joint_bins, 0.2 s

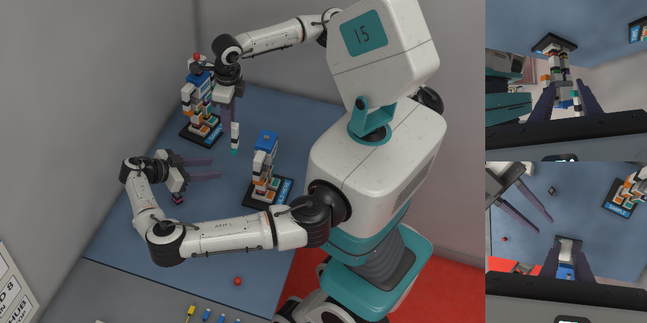R joints 116 -2 -99 68 -63 92 42, 460 56 304, 0 0 -100, 44 -90 0, 26. L joints 82 52 -98 78 -26 76 81, 449 137 191, -29 -85 -45, 95 -32 0, 46. Torso joints 339. Base. Camera -293 857 1389, 43 -50 -75, -75 -66 1

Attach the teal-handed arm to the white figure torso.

125 139 130 138 122 127 99 0 135 109 124 105 113 150 121 91 128 128 128 128
